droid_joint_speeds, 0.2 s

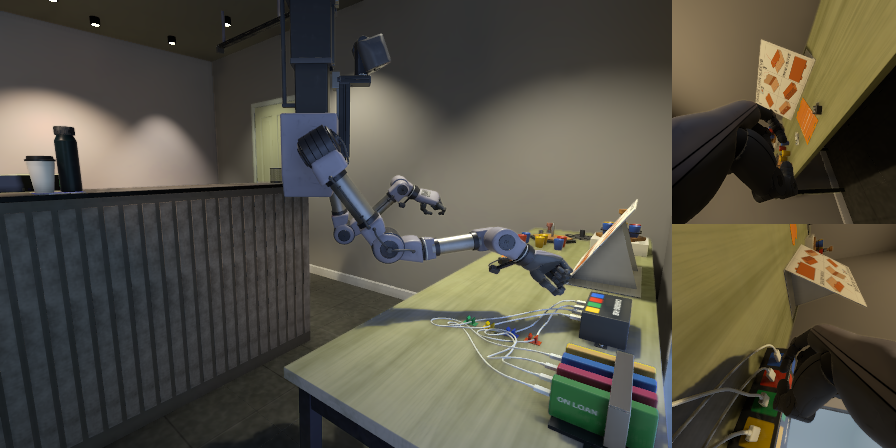R joints 30 -5 69 -9 -42 -53, 716 -275 894, 49 -53 -69, 76 65 3, 2, tips 16 34 108, 22 58 110, 5 44 74, -11 40 66, -27 37 59. L joints 5 10 130 0 -74 -37, 513 349 1030, 47 50 -73, -84 51 -18, 15, tips 15 -26 108, 23 -67 109, 5 -44 74, -11 -40 66, -27 -38 60. Torso joints 470. Base. Camera 131 -1193 1239, -5 99 -16, 100 5 0

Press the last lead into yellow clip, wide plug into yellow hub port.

[0.27, -0.08, -0.88, -0.91, 0.48, 1.03, 1.00, 0.000, -0.007, 0.004, 0.005, -0.001, 0.003, 0.000, 0.000, -0.003, 0.000, 0.000, 0.000, 0.000, 0.005, 0.005, 0.00, 0.00, 0.00, 0.00, 0.00, 0.00, 0.85, 0.000, 0.000, 0.000, 0.000, 0.000, 0.000, 0.000, 0.000, 0.000, 0.000, 0.000, 0.000, 0.000, 0.000, 0.000, 0.000, 0.000, 0.000, 0.00]
